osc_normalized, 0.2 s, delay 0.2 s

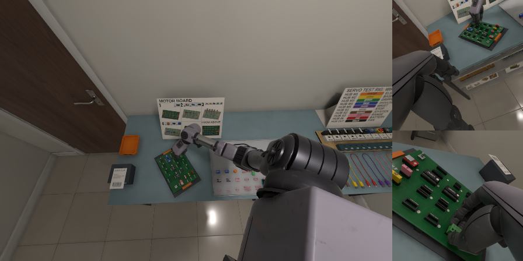R 418 -309 44, 1 4 -100, 47 88 4, 8, tips 15 36 124, 22 60 126, 5 59 126, -12 43 56, -28 40 51. L 346 280 370, -23 8 -97, -55 81 20, 96, tips 15 12 123, 26 -105 124, 5 -106 125, -16 -106 122, -40 -102 103. Base. Head -64 60. Camera 189 -60 936, 22 -45 -87, -90 -44 0

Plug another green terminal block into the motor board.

[0.000, 0.001, 0.022, 0.000, 0.000, 0.000, 0.75, 0.000, -0.008, -0.003, 0.001, 0.010, 0.002, 0.000, 0.010, 0.003, 0.000, 0.000, 0.000, 0.000, 0.000, 0.000, 0.000, 0.000, 0.000, 0.000, 0.000, 0.000, -1.00, 0.000, 0.000, 0.000, 0.000, 0.000, 0.000, 0.000, 0.000, 0.000, 0.000, 0.000, 0.000, 0.000, 0.000, 0.000, 0.000, 0.000, 0.000, 0.000, 0.000]
